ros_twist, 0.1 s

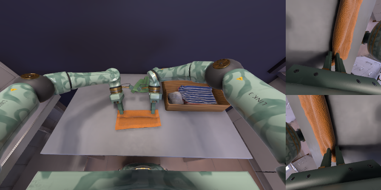R 431 -59 825, -59 3 -81, 81 0 -59, 14. L 428 127 824, -58 -17 -80, -81 0 59, 11. Base. Head 0 52. Camera 153 0 1337, 61 0 -79, 0 -100 0

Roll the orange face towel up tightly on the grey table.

right_twist: {linear: {x: 0.017, y: 0.000, z: 0.029}, angular: {x: 0.00, y: -0.59, z: 0.00}}
right_gripper: {position: 0.012}
left_twist: {linear: {x: 0.018, y: 0.000, z: 0.027}, angular: {x: 0.00, y: -0.58, z: -0.01}}
left_gripper: {position: 0.010}
cmd_vel: {linear: {x: 0.000, y: 0.000}, angular: {z: 0.00}}
head: {pan: 0.00, tilt: 0.00}
